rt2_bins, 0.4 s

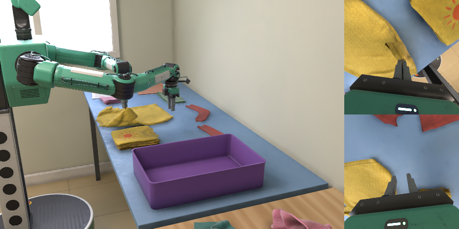R 749 -139 106, 0 1 -100, 8 -100 -1, 29. L 511 -49 118, 0 0 -100, -84 -54 0, 1. Base. Camera 166 -1900 740, 30 89 -34, 95 -32 -2

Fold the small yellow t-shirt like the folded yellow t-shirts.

0 113 160 108 134 130 124 188 116 117 133 128 128 163 255 128 128 128
